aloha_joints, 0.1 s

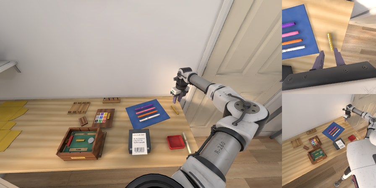R joints 41 100 -103 74 -77 80 -10, 854 -56 111, 0 0 -100, 66 -75 0, 32. Torso joints 654. Base. Camera 251 25 654, 72 22 -65, 30 -96 0
[0.716, 1.744, -1.806, 1.294, -1.340, 1.399, -0.179, 0.29, 0.654, 0.000, 0.000, 0.000]

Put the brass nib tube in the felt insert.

[0.704, 1.709, -1.830, 1.263, -1.361, 1.372, -0.180, 0.29, 0.654, 0.000, 0.000, 0.000]
